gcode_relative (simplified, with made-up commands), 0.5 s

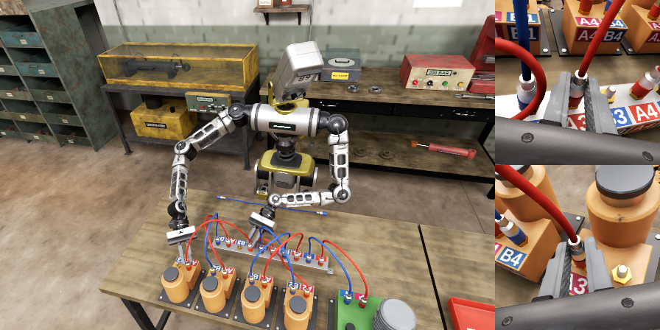R 646 -252 909, 72 47 -51, 55 -83 0, 16. L 485 -46 876, 87 -28 -39, -31 -95 1, 16. Base. Camera 1146 200 1838, -74 -27 -62, -29 95 -6

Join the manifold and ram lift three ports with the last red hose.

T1 G91 G1 X-0.2 Y-0.7 Z3.0 A0.0 B-0.1 C0.1 S0.0
T2 G91 G1 X-0.8 Y-0.6 Z2.3 A-0.2 B-0.4 C0.3 S0.1
